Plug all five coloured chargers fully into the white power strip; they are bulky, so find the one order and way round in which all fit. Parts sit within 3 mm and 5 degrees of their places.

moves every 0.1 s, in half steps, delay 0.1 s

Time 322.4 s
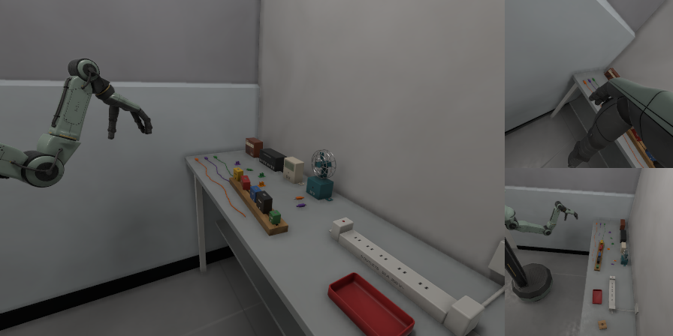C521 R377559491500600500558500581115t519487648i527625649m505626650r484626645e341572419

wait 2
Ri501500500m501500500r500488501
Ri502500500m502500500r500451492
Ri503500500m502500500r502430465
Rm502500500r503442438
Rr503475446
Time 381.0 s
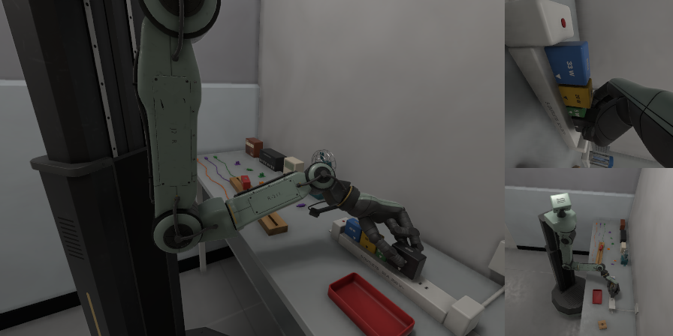C521 R591598361537562431591492541026t512535647i530579649m508581650r487552567e463577360

hold
hold
R498508496502502504500t505513497i500494499m500493498
R498500496t499500500i500499500m500499500
Rt499500500i499500500m500501500
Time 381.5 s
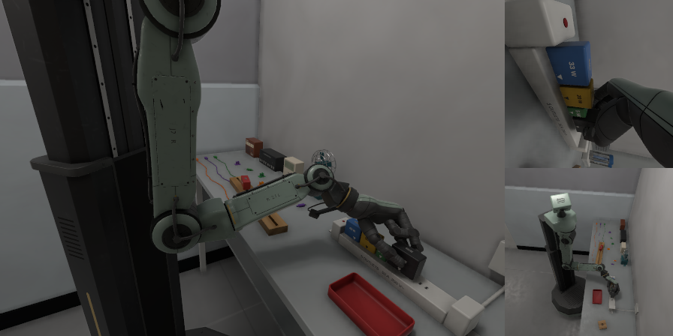C521 R591598361537562431591491540026t512535647i530579649m508581650r487552567e463577360

R500502497t499500500i499500500
Rt500500499i500501500m500501500
Rt500499500m500501500
Rt501495500i500504500m500505500r500500501
Rt505493501i501506500m500505500r500498505
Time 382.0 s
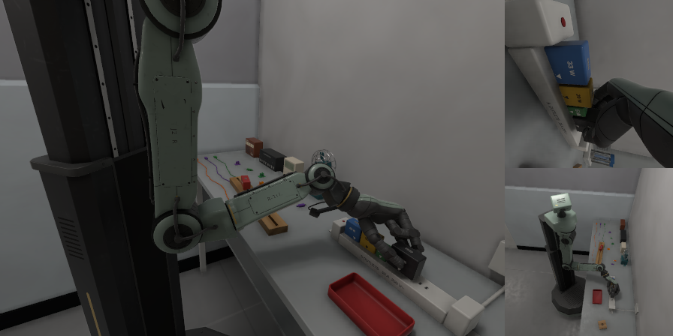C521 R591598361536563431591492540031t511533647i530581650m508584650r487552567e463577360

R500496500502500501500t506494501i501506500m500503500r500499506
R500488497509500505500t506497501i501502500m500499500r500499506
R501478496518500509500i500499500r500499506
R502470497524500514500t503500500r500498505
R502466497530498517500r500498504
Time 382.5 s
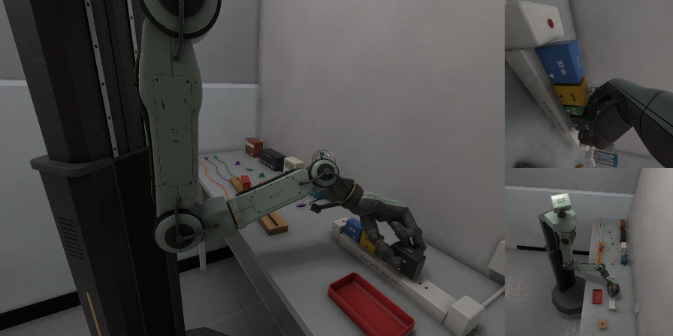C521 R590596360533569435592493539042t518526649i531587650m508587650r487550575e465577361

R502466497530498517500
R504466495530498517500
R507468495530500517500r500500501
R512470497530500517500
R520476501530498517500
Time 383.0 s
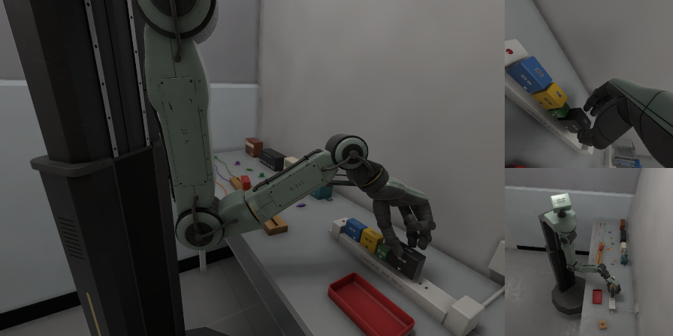C521 R591588361522588458592496539041t519526648i531586650m508586650r487548579e477578363

R526484503529498518500
R529494502529500518500
R529500502529500515500
R523506500526500513500
R516510500520500511500
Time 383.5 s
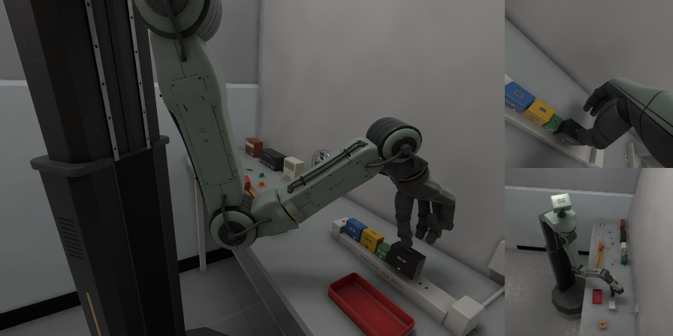C521 R597585362507599485592499540041t519526648i531586650m508586650r487548580e495575361

R507518501
R502522501
R496526502500500500500
R496536502
R497546500t501499501
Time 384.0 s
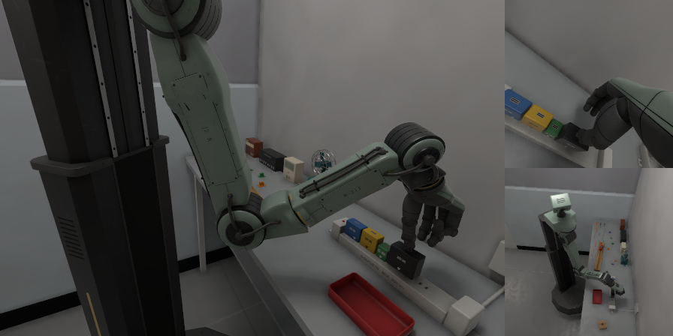C521 R598587363502600493592500540040t519527648i531586650m508586650r487548580e499574359

R497544500
R494544501t503497502
Rt504495503
Rt505494503
Rt506493503
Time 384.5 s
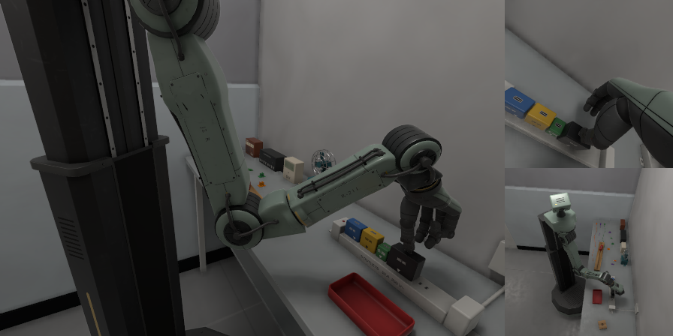C521 R598588363502600492592502540037t516530647i531586650m508586650r487548580e498574360

R501538498t507492503
R502528497t508491503
R502516497t508491503
R502502497t507491502
R498496499t506491501
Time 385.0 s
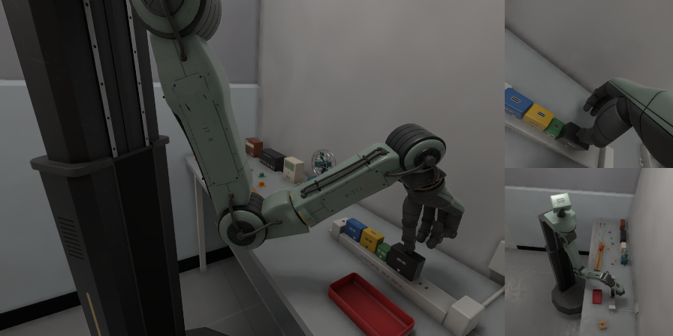C521 R599588363501600492592502540039t519528649i531586650m508586650r487548580e500574359

R496496499
R498496499t500499500
Rt496505499
Rt495506499
R500500500
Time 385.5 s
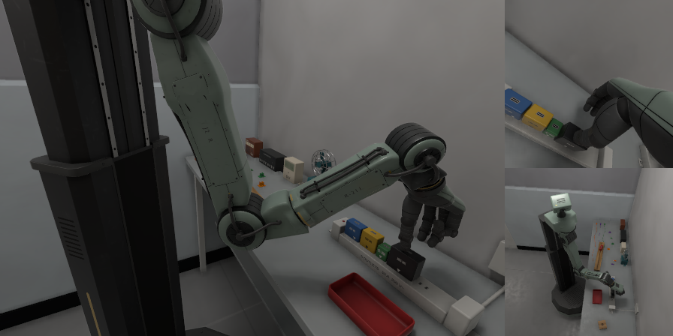C521 R599587363502600493592500540046t523521650i531586650m508586650r487548580e499574359

Ri500501500m501501500
R498494503498496499500t499497499i500505500m501504500
R494486508498490499500t500496499m500505500
R485482516497482498500
R473482527494476498500t500498500
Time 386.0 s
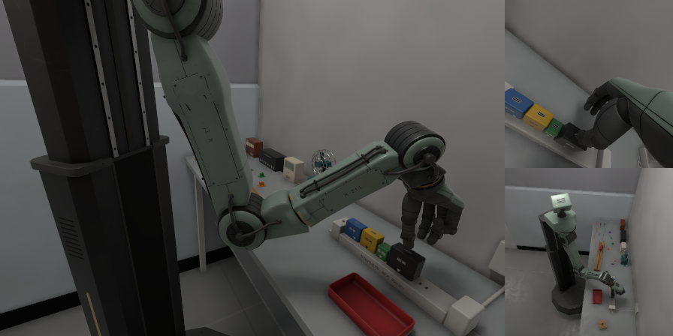C521 R598586363503600493590500543048t519523649i531590650m508590650r487548580e499574359

R463486537494470498500
R457490545494466495500
R454494548494464495500
R453498547494464495500
R453500547494464495500
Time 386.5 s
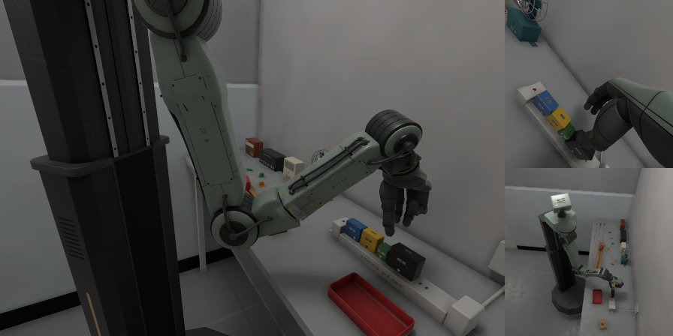C521 R588582374510599488574500567051t519521649i531591650m508591650r487548580e494575361

R453502547497464495500
R454500548497464495500
R455500546497464495500
R453502547497464495500
R454502545498464493500
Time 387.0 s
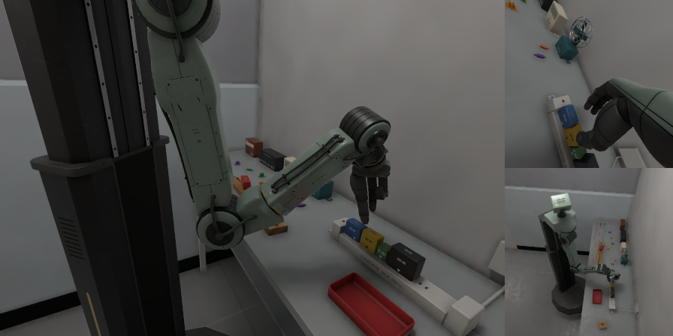C521 R576582386521597489547500588051t519521649i531591650m508591650r487548580e486577363

R454500545498464493500
R454500545499464492500
R454502545499466492500
R454502545501466493500
R452502544501464493500
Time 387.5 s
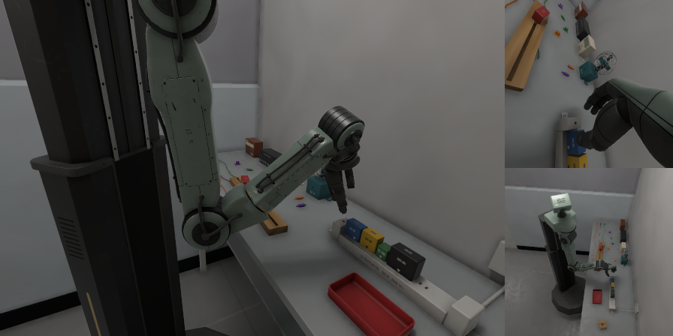C521 R564582399532595495515500599051t519521649i531591650m508591650r487548580e478578364

R453502542501464493500
R455500543501464493500
R455500543501464493500
R455502543503464493500
R455502543505464494500
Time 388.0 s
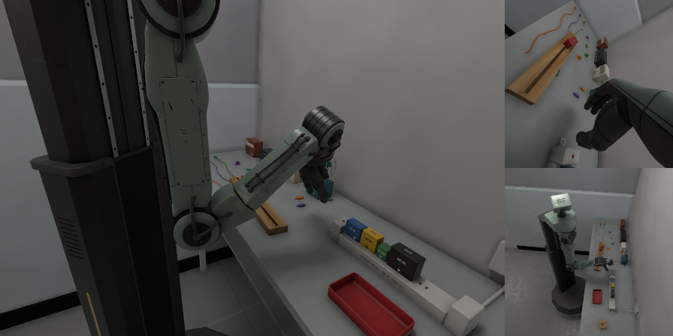C521 R551582412539592506481501598051t519521649i531591650m508591650r487548580e472578363

R455500543505464494500
R456500542503464493500
R456502542503464493500
R455502543505464494500
R457500545507464495500
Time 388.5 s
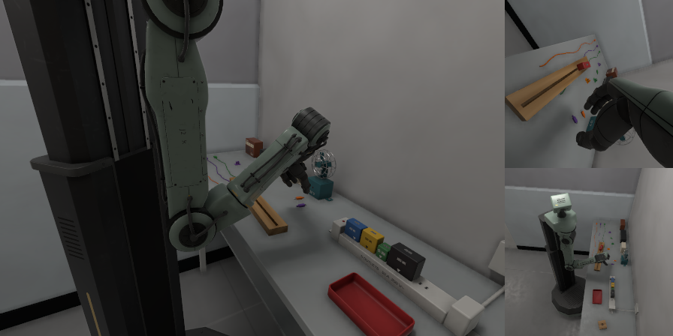C521 R539582424541588523449501586051t519521649i531591650m508591650r487548580e469578362

R458500543507464495500
R458502543507464495500
R458502543508464496500
R458500543508464496500
R458500543508464496500
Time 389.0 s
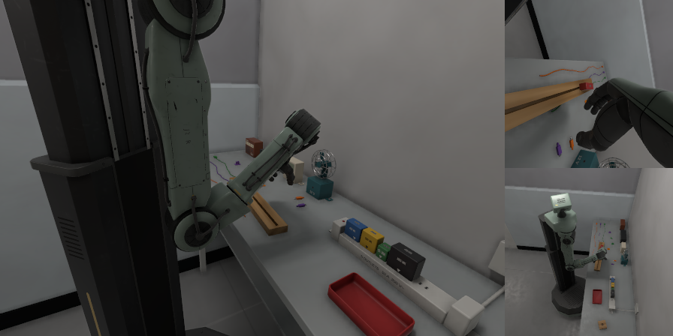C521 R527582437535584541423501564051t519521649i531591650m508591650r487548580e470578362

R459500542508464496500
R459502542508464496500
R459502544510464497500
R459502544510464497500
R461502543508464499500
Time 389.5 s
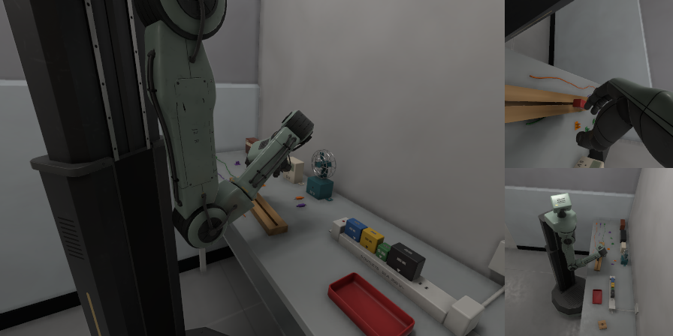C521 R514582450522579557406501535051t519521649i531591650m508591650r487548580e475578365

R461504543508464499500
R461512543510464500500
R462518541510464500500
R468522536507468501500
R478526528507472501500
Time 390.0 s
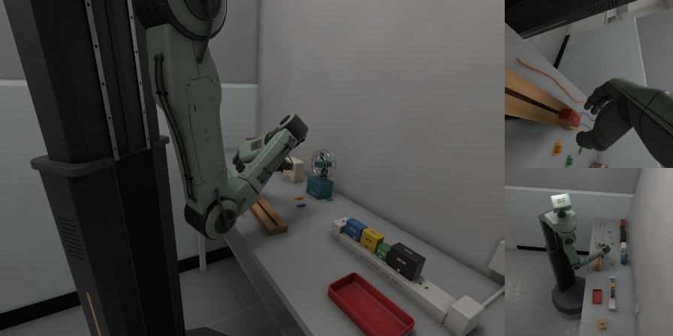C521 R502585462501574567400501501051t519521649i531591650m508591650r487548580e480577372

R486528517506478502500
R494524508504486501500
R499516502503492500500
R500508500502494501500
R500504500
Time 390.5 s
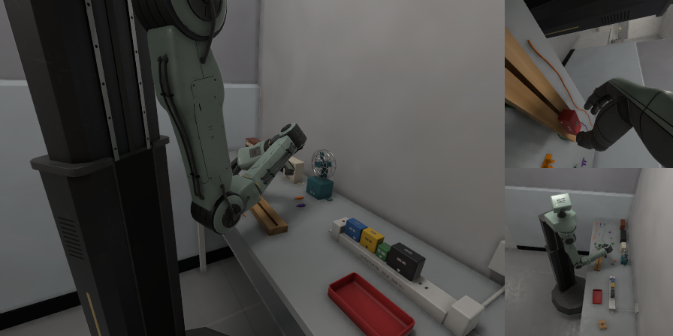C521 R498591467488571570401500483051t519521649i531591650m508591650r487548580e482576375

hold
hold
hold
R501516498t500501500m500499500
R501534498t500506500i500497500m500497499r500500499
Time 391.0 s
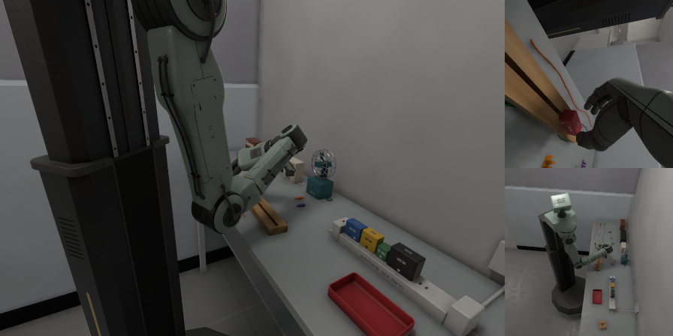C521 R498592467487570570402500481051t519521649i531591650m508591650r487548580e483576375

R501536498498502499500t500502500i500499500m500498500r500501500
R501528498t500504500i500496500m500496500
R500522500i500498500m500499500
R500520500t501510498i500495499m500496498r500500497
R500514500t500501500i500498500m500497500r500499500
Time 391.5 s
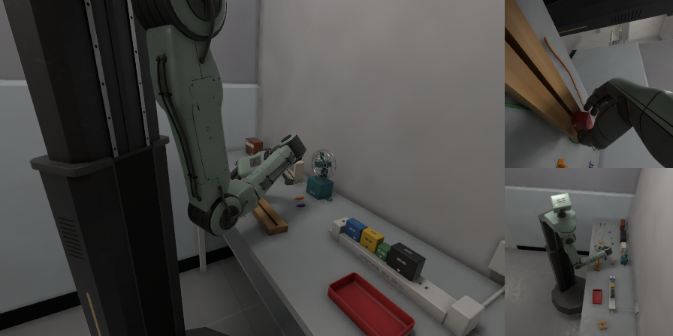C521 R498600467488571569402500482042t520526649i531587650m508587650r487549580e481577373

R500508500t500502500i500496500m500496500
Rt499501501m500497501r500500502
Ri500496500m500496500
Rt500503500i500496500m500496500
Rt500504500i500496500m500495500
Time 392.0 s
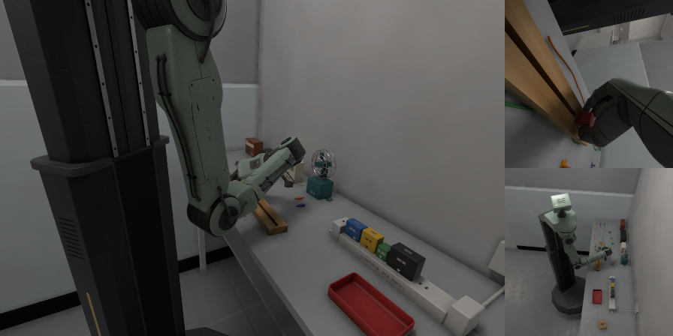C521 R498602467488571569402500482032t519531649i531581650m508581650r487548580e481577373

Rt500504500i500496500m500496500
Rt500499500i500499500m500501500
Rt501509498i499496499m500496498r500500498
Rt502520494i499491497m500491496r500500496
Rt503528491i498488496m500487495
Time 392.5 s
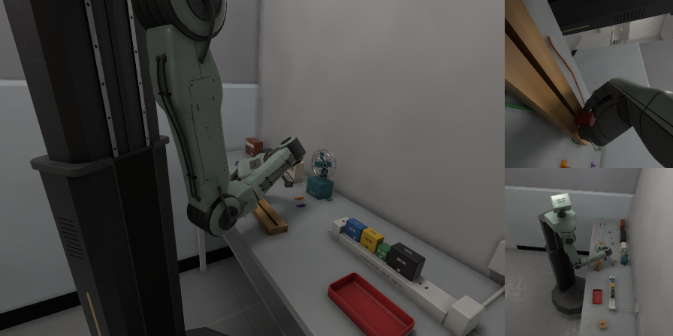C521 R498602467488571569402500482026t520533648i530578650m508579649r487549579e481577373

Rr500500496
R500498500i499487497m499487496r500500497
R500484500r500500497
R500466500r500500497
R501446498500508500500
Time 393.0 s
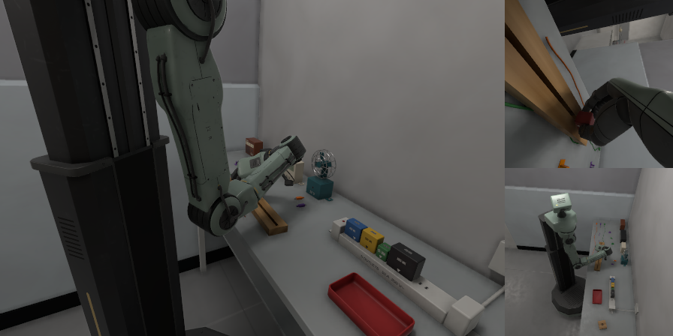C521 R498600467488571569402500482024t520534648i531578650m508578650r487549573e481577373

R507432495502516501500i498488496r500501497
R516430487502526501500
R525436482500534500500r500501497
R538448474500538500500
R551460469500538500500r500501498
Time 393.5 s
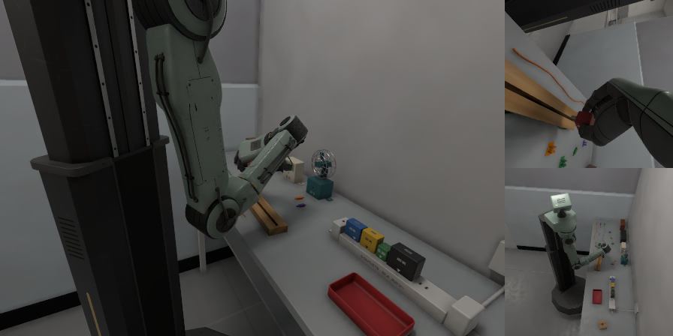C521 R504582464503571570400500505024t520534648i531578650m508578650r487550569e480577372

R557474464501538498500
R558486462501538498500
R558494459500538500500
R558498457500540500500
R558500457500540500500
